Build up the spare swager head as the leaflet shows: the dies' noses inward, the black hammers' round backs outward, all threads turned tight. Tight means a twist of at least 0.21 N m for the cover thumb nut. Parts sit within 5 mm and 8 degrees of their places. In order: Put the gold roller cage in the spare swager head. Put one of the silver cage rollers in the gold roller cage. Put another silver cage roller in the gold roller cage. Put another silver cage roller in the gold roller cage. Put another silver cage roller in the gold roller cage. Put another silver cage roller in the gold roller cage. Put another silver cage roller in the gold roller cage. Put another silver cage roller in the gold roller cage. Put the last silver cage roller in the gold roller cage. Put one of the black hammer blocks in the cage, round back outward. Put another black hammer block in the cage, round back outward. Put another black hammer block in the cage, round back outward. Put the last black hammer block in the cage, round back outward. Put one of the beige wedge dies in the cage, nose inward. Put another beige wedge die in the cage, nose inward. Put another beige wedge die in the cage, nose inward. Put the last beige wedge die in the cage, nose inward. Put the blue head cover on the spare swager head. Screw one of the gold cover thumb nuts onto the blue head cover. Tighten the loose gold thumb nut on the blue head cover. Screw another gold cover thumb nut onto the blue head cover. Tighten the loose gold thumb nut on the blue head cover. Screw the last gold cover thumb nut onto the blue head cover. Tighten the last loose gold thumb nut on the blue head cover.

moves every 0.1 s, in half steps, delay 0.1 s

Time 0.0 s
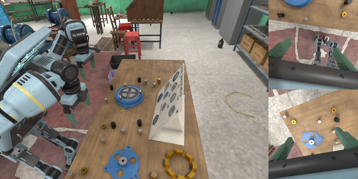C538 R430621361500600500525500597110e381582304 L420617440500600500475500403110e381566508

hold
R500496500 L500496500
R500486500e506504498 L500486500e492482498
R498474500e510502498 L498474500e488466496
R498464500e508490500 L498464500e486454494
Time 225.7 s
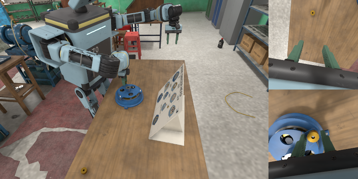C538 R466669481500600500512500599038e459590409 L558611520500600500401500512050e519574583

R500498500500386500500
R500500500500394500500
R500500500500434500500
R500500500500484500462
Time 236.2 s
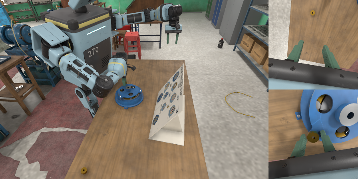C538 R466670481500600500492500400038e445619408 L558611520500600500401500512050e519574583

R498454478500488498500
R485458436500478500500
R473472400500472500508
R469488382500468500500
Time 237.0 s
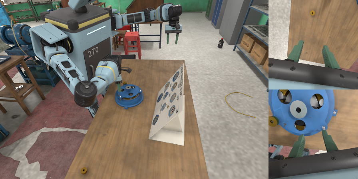C538 R458660449500600500525500403046e430607378 L558611520500600500401500512050e519574583

R467500380500468500500
R467500380498466500500
R469500380498466500500
R469500380500468502500e386448461
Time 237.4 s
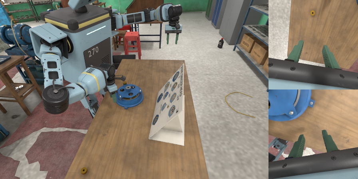C538 R450660423501600500548499412046e406597361 L558611520500600500401500512050e519574583

R469502380500468502500e392450475
R467500380500468500500
R467500380498468500500
R467500380498466500500
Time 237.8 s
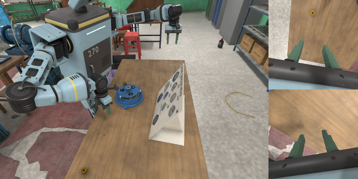C538 R443660397500600500567500426046e381587355 L558611520500600500401500512050e519574583

R469500380500466500500
R469500380500466500500
R469500380500468500500
R467500380498468500500
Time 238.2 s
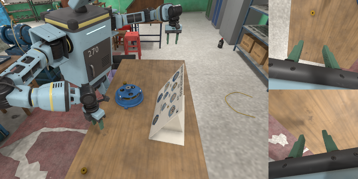C538 R436660371501600500584500445046e364581356 L558611520500600500401500512050e519574583

R469500382498466500500
R467502380500466502500
R469510386500468500500
R473530394498466500500
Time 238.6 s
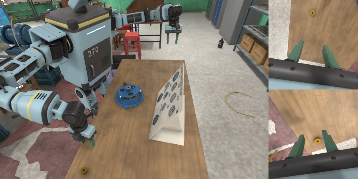C538 R428660345500600501594500467046e357579358 L558611520500600500401500512050e519574583

R479552418498468500500
R490574458500472500500e530516494
R498576490500480500500
R502558502498490500500
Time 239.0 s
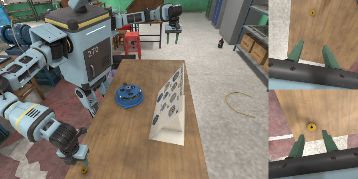C538 R423670328500600501599500489046e361582357 L558611520500600500401500512050e519574583

R500538504
R500518502
hold
hold
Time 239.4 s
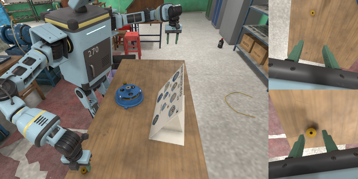C538 R423679328500600500600500493046e365585357 L558611520500600500401500512050e519574583

R494508502
R490520502
R492532500
R498534500
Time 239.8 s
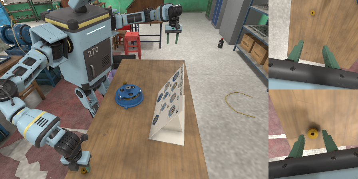C538 R422682328500600500600500493046e365585357 L558611520500600500401500512050e519574583

R500522500
hold
R500500500
R500500500500502500460
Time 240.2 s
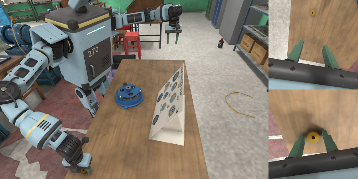C538 R422686328500600500600500493046e366587357 L558611520500600500401500512050e519574583

R500500500500502500460
R500500500500500500460
R500500500500500500470
hold
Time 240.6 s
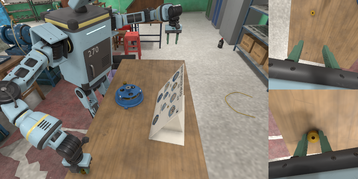C538 R422686328500600500600500493029e366587357 L558611520500600500401500512050e519574583

hold
R500482500
R500460500
R500428500
R500406504500496500500
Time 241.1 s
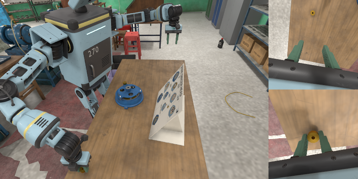C538 R422680328500600500600500493029e364585357 L558611520500600500401500512050e519574583

R506398520500484500500
R514406544500470502500
R527440578500454502500
R535476608502442500500
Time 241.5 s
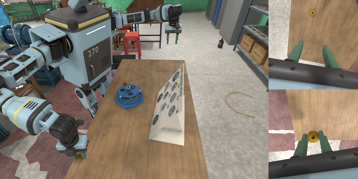C538 R424660335500600499600500509029e357579358 L558611520500600500401500512050e519574583

R539496620502436500500
R539498624500436500500
R539500624500436500500e542508490
R539500622502438500500e554508488
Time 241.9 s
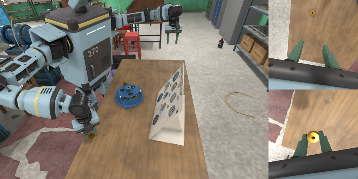C538 R433658361500600499585500553029e359580358 L558611520500600500401500512050e519574583

R541498624502438500500
R539500624500438500500
R539500622500436500500
R539500622502436500500
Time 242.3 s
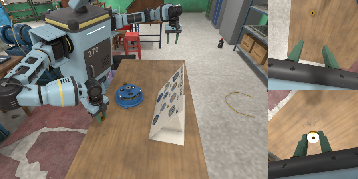C538 R442658388500600500550500586029e373583355 L558611520500600500401500512050e519574583

R539498620500438500500e612522509
R539498622500438500500e622520519
R539498624502438500500e628522531
R537502624502438500500e630524545
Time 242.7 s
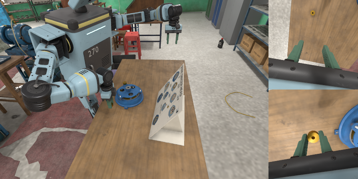C538 R450658414500600500505500600029e397588357 L558611520500600500401500512050e519574583

R537502620500436500500
R535504610500436500500
R527516586500438500500
R518528556502442500500
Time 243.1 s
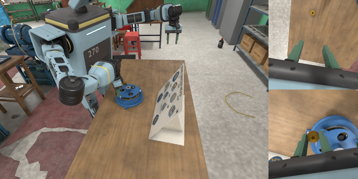C538 R458659439499600500458500591029e425593369 L558611520500600500401500512050e519574583

R508528526502458500500
R502520508500476498500
R500510500500490498500
hold
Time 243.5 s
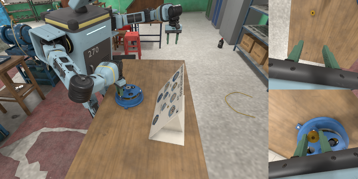C538 R460665444500600500435500576029e432595374 L558611520500600500401500512050e519574583

hold
hold
R498502500
R498506502
R498508502
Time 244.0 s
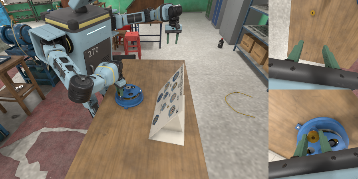C538 R460665444500600500435500576029e432595374 L558611520500600500401500512050e519574583

R500510500
R500512500
R500512500
R500508500
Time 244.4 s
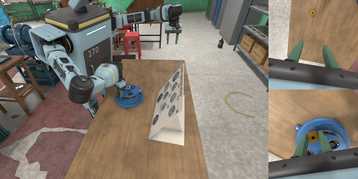C538 R460667444500600500435500576029e432597375 L558611520500600500401500512050e519574583

R500504500
hold
hold
R500500500500548500500
R500500500500598500500
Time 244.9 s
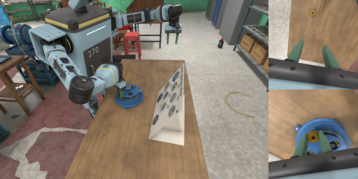C538 R460668444500600500435500576029e432597375 L558611520500600500401500512050e519574583

R500500500502616500500
R500500500502618500500
R500500500502618500500
R500500502502618500500
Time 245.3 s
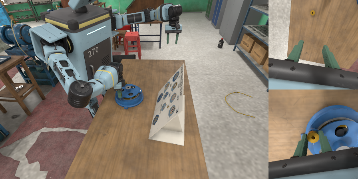C538 R460668444500600500509500600029e428605375 L558611520500600500401500512050e519574583

R502500502502618500500
R502500502502618500500
R502500502502618500500
R502500502502618500500
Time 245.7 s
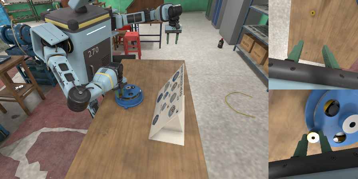C538 R460668444500600500583500556029e424613377 L558611520500600500401500512050e519574583

R502500502502618500500
R502500502502618498500
R504500500502618498500
R504500500502618500500
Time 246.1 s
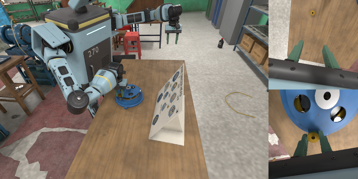C538 R460668444500600500596500471029e419621380 L558611520500600500401500512050e519574583

R504500500502618500500
R504500500502618500500
R504500500502618500500
R504500500502618500500e472544538
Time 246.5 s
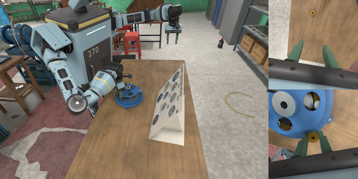C538 R460669444500600500538500407029e414629385 L558611520500600500401500512050e519574583

R504500498502620500500
R504500498502618500500
R504500498500618500500
R504500498500618500500e490520522
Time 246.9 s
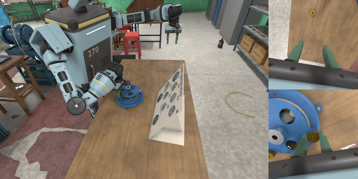C538 R460669444500600500452500412029e408639393 L558611520500600500401500512050e519574583

R502500498500618500500e500502502
R502500498500620500500e502498498
R502500498500618500500e500498500
R502500498500610500500e502498500
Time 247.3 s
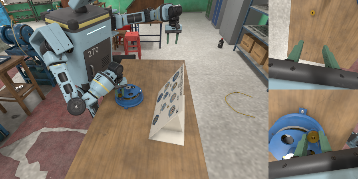C538 R460669444500600500402500482029e407641396 L558611520500600500401500512050e519574583

R502500498500570500500
hold
hold
R502500498502500500500
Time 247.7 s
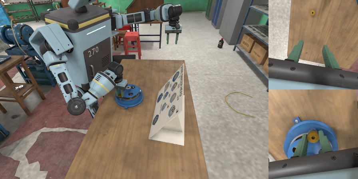C538 R460669444500600500406500535029e407642397 L558611520500600500401500512050e519574583

hold
hold
R502498498498452500510e528462458
R502498500498404500509e545432430
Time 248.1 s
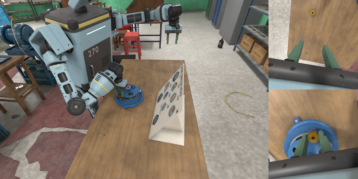C538 R460669444500600500406500535029e406642397 L558611520500600500401500512050e519574583

R502498500500386500500e545428436
R500500500500386500500
R498500500500384500500
R498498500500382500500
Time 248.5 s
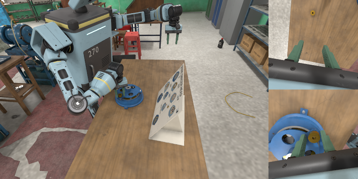C538 R460669444500600499408500460038e415628384 L558612520500600500401500512050e519574583

R500498500500382500500
R502500500500382500500
R500500500500382500500
R500500500500382500500
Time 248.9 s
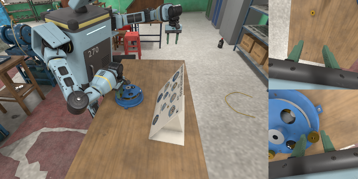C538 R460668444500600500473500404038e420620379 L558611520500600500401500512050e519574583

R500500500500382500500
R500500500500384500500
R500500500500388500500
R500498500500394500500
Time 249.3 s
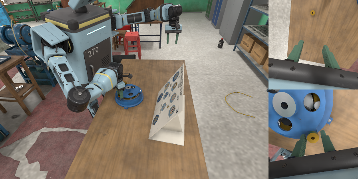C538 R460668444500600500558500418038e424612377 L558611520500600500401500512050e519574583

R500498500500394500500
R500500500500386500500
R500500500500384500500
R500500500500384500500
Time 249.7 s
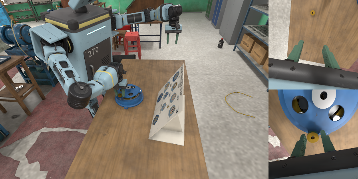C538 R460668444500600500599500487038e428604375 L558611520500600500401500512050e519574583

R500500500500382500500
R500500502500380500500
R500500502500382500500
R498500500500382500500
